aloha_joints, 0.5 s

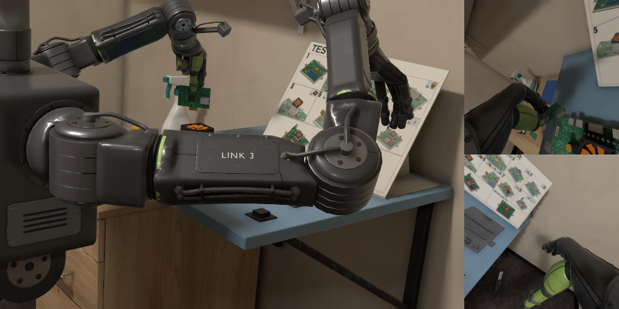R joints 91 43 -50 94 -115 104 -141, 539 -242 993, 0 0 -100, 100 0 0, 96, tips 15 -12 123, 21 106 124, 4 106 125, -13 107 122, -28 104 102. L joints 88 44 -61 76 42 -97 58, 623 376 924, 6 5 -100, -77 -64 -8, 0, tips 16 -42 124, 24 -54 125, 8 -53 125, -10 -43 56, -22 -42 51. Torso joints 227. Base. Camera -340 -974 1253, 60 74 -28, 79 -61 7
[1.531, 0.765, -1.065, 1.335, 0.738, -1.696, 1.015, 0.00, 0.016, -0.042, 0.124, 0.024, -0.054, 0.125, 0.008, -0.053, 0.125, -0.010, -0.043, 0.056, -0.022, -0.042, 0.051, 1.581, 0.750, -0.877, 1.649, -2.014, 1.810, -2.457, 1.00, 0.015, -0.012, 0.123, 0.021, 0.106, 0.124, 0.004, 0.106, 0.125, -0.013, 0.107, 0.122, -0.028, 0.104, 0.102, 0.227, 0.000, 0.000, 0.000]

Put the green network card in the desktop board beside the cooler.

[1.516, 0.666, -1.094, 1.245, 0.578, -1.977, 1.406, 0.00, 0.019, -0.061, 0.116, 0.022, -0.046, 0.122, 0.006, -0.042, 0.120, -0.010, -0.043, 0.055, -0.021, -0.041, 0.051, 1.581, 0.750, -0.877, 1.649, -2.014, 1.810, -2.458, 1.00, 0.015, -0.012, 0.123, 0.021, 0.106, 0.124, 0.004, 0.106, 0.125, -0.013, 0.107, 0.122, -0.028, 0.104, 0.102, 0.227, 0.000, 0.000, 0.000]
